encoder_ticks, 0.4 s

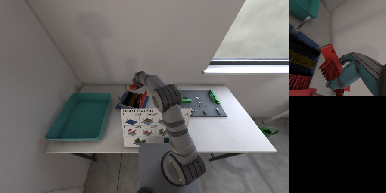R joints -25 41 -3 77 -6 20 -20, 625 215 178, 23 -26 -94, 75 66 0, 53, tips 13 7 105, 20 72 106, 6 72 106. Torso joints 581. Base. Head 0 50. Camera 17 159 749, 64 0 -77, 0 -100 0
1769,2517,2011,2926,1977,2281,1819,53,13,7,105,20,72,106,6,72,106,581,0,0,2048,2048,2616

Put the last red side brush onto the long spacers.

1846,2620,2262,2773,1987,2362,1534,38,13,17,105,19,69,106,5,65,105,581,0,0,2048,2047,2616
